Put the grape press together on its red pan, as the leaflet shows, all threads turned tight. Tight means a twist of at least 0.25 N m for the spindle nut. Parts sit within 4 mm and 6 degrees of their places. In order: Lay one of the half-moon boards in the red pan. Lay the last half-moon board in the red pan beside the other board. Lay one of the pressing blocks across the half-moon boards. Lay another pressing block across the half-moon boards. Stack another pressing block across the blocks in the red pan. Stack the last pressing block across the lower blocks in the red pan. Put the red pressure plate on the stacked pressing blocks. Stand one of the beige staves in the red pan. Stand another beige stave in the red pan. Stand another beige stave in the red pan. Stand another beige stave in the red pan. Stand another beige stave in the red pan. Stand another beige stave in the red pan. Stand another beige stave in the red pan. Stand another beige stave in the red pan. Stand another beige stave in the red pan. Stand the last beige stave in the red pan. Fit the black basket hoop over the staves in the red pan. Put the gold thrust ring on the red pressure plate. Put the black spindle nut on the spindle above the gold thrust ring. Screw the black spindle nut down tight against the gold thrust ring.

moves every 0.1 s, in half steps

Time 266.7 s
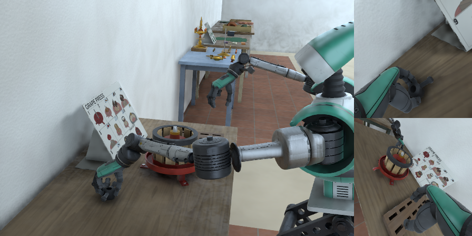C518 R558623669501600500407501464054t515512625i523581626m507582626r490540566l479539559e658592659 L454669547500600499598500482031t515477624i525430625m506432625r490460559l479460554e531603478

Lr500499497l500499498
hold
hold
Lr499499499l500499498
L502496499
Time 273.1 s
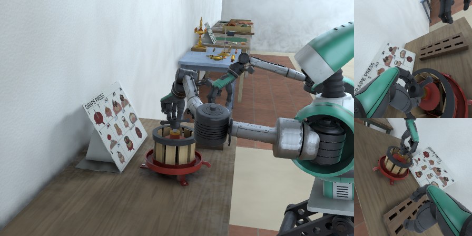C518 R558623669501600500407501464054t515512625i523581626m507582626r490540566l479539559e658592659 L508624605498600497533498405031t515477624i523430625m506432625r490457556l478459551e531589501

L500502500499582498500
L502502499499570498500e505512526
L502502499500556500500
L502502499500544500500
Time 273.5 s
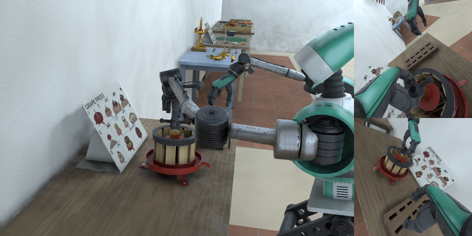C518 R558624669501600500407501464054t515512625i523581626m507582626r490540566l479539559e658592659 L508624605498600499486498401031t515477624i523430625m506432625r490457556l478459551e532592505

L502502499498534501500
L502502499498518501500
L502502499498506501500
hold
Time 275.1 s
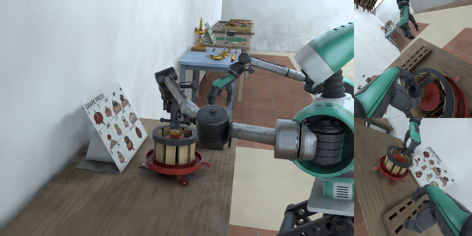C518 R558623669501600500407501464054t515512625i523581626m507582626r490540566l479539559e658592659 L508624605498600499474499404031t515477624i523430625m506432625r490457556l478459551e533593509

Lm500499500
L501504497t500501500i500498500m500498500
Lt500501500i500498500m500498499
Lt500502500i500497500m500497500
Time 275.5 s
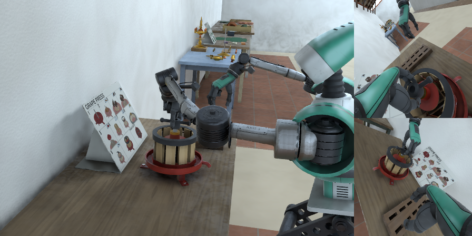C518 R558623669501600500407501464054t515512625i523581626m507582626r490540566l479539559e658592659 L508624605497600498474498403037t514480624i524427625m505429625r490457556l478459551e533593509

Lt501508500i500492500m500491500r500502503l500501501
L500496500t501510500i500490500m501487500r500502506l501502505
L500476500t501507500i500494500m501491500r500502506l500501504
L502454499r500500503l500500504
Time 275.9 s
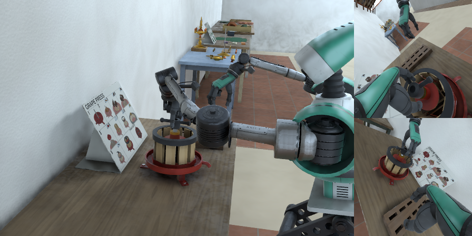C518 R558623669501600500407501464054t515512625i523581626m507582626r490540566l479539559e658592659 L508623605497600498474498403056t515488624i524418625m506417625r490460561l478460555e533592509

L505450496496498501500r500500502l500501504
L508456493492492501500r500500502l501501504
L514464484484480502500r500500502
L520468478475472503500r500500502
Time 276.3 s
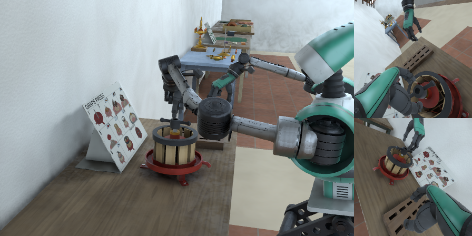C518 R558623669501600500407501464054t515512625i523581626m507582626r490540566l479539559e658592659 L509613603497600492481491402057t515489624i524418625m506417625r490460564l479461559e534586510

L522474473471468502500r500500502
L520478474472468499500
L518484479476472498500
L513488483482480498500
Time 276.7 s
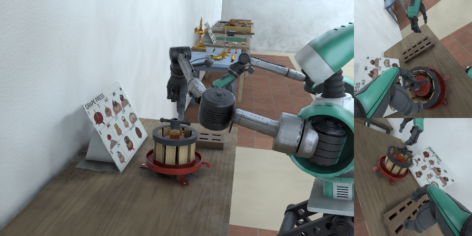C518 R558623669501600500407501464054t515512625i523581626m507582626r490540566l479539559e658592659 L513609597501596472504472404057t515489624i524418625m506417625r490460566l479461559e535580511

L507494491489490500500
L503498497496496499500
hold
L500498500
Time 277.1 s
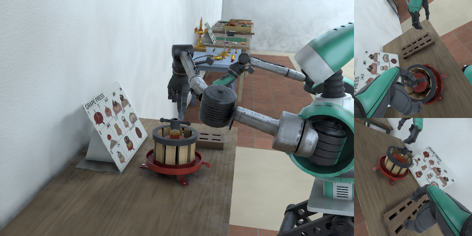C518 R558623669501600500407501464054t515512625i523581626m507582626r490540566l479539559e658592659 L514608595503595468508468406057t515489624i524418625m506417625r490460566l479461559e536578512

Li500499500e501492497
Lt516494501i501490499m500496501r500500502
Lt542470494i502472494m500481502r500500517l501502505
Lt553447478i502452482m499456496r496473548l497493529
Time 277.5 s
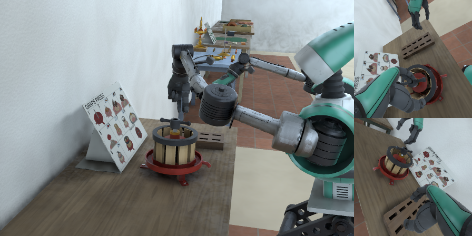C518 R558623669501600500407501464054t515512625i523581626m507582626r490540566l479539559e658592659 L514608596503595468508468406058t534481625i525406624m506411627r490461571l479462560e536577511

Lt536431460i502453475m498442481r491422546l487460544
Lt501434455i501470479m498453476r493403515l478424524
Li501487488r497425483l484426496
Lt490483488m500496496r501476488l494462487
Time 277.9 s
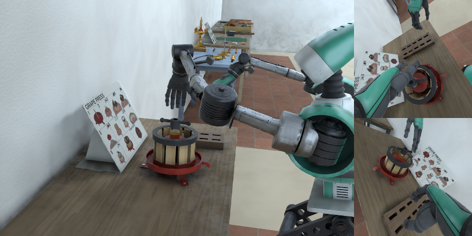C518 R558623669501600500407501464054t515512625i523581626m507582626r490540566l479539559e658592659 L514608596503595468508468406033t565403578i527359599m505350605r482367608l460393598e536577511

Lt495498501i500502503m500511509r501496497l499488491
Lt495508510i501513513m500551522r501523514l500505504
Lt487514515i502520517m500596499r504575508l508542514
Lt477518514i503521515m501592456r507596469l517576492
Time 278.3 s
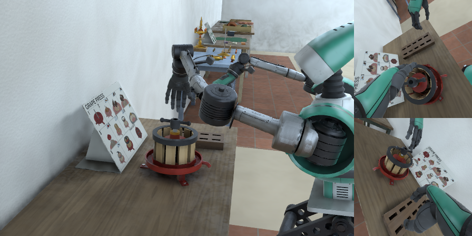C518 R558623669501600500407501464054t515512625i523581626m507582626r490540566l479539559e658592659 L514608596503595468508468406005t558408586i528370610m504406626r484394619l461396599e536577511

Lt475510507i501519511m502555442r506570444l517568461
Lt482505503i500512506l516533455
Li499508503m500501488l505504472
Lt489505500m500500494r500500495l500501492
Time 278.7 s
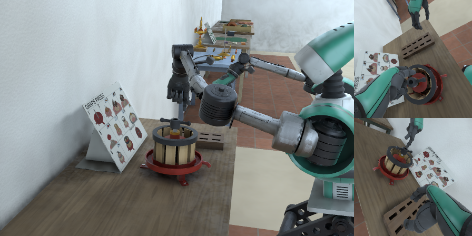C518 R558623669501600500407501464054t515512625i523581626m507582626r490540566l479539559e658592659 L514608596503595468508468406000t536413599i529389621m506461569r490464564l478463559e536577511

L499504498t497506496m500499495r500499494l500500495
L497524499t499510499
L497544499t500506501l500499498
L497554499t500503500
